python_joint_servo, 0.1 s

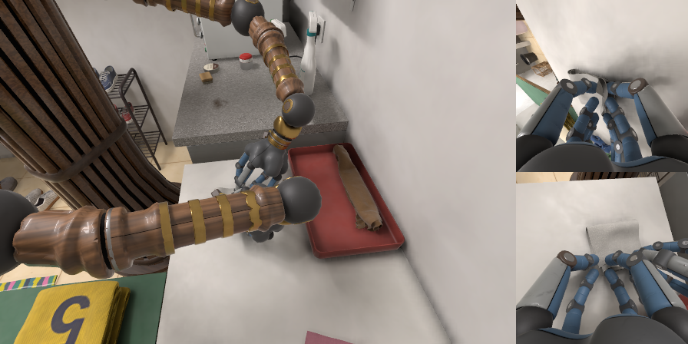R joints 32 72 -97 70 107 -95 -17, 647 -139 854, -55 22 -81, 53 84 -13, 24, tips 0 -22 179, 22 0 179, 0 22 179, -22 0 179. L joints 24 74 -101 79 112 -73 -67, 622 -44 852, -42 -38 -82, 30 80 -52, 25, tips 0 23 179, 22 0 179, 0 -22 179, -22 0 179. Torso joints 347. Base. Camera 834 -444 1419, -26 62 -74, 94 33 -5
right.servo_j([0.554, 1.263, -1.689, 1.214, 1.864, -1.664, -0.298])
right.gripper.move(0.024)
right.move_thumb(0.000, -0.022, 0.179)
right.move_index(0.022, 0.000, 0.179)
right.move_middle(0.000, 0.022, 0.179)
right.move_ring(-0.022, 0.000, 0.179)
left.servo_j([0.422, 1.298, -1.768, 1.372, 1.958, -1.272, -1.168])
left.gripper.move(0.025)
left.move_thumb(0.000, 0.023, 0.179)
left.move_index(0.022, 0.000, 0.179)
left.move_middle(0.000, -0.022, 0.179)
left.move_ring(-0.022, 0.000, 0.179)
torso.move(0.347)
base.move(0.000, 0.000, 0.000)

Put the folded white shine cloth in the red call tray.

right.servo_j([0.558, 1.263, -1.688, 1.220, 1.855, -1.652, -0.302])
right.gripper.move(0.025)
right.move_thumb(0.000, -0.021, 0.179)
right.move_middle(0.000, 0.023, 0.179)
left.servo_j([0.423, 1.302, -1.769, 1.376, 1.949, -1.267, -1.165])
left.move_thumb(0.000, 0.022, 0.179)
